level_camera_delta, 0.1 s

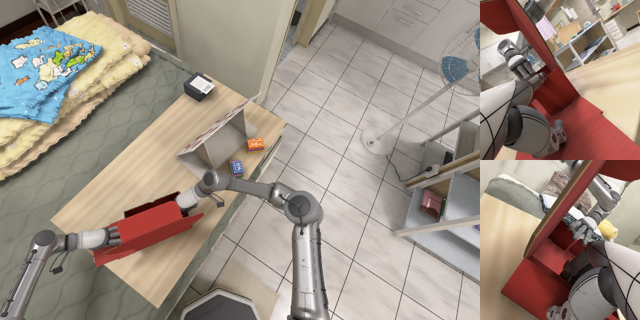R -130 981 213, -17 98 -8, -88 -19 -43, 11, tips 16 35 134, 25 62 134, 6 62 134, -11 46 57. L -392 1029 90, 38 92 8, -89 39 -25, 82, tips 23 -68 120, 36 -163 92, 6 -170 105, -25 -162 98. Base. Camera 1140, 10 90 43, 99 -11 0

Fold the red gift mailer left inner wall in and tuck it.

R504522499495501497499t500500500i501499501m501498501r500498515 L500509500499501504497t500500500i502506509m500500500r500501502 B500500500
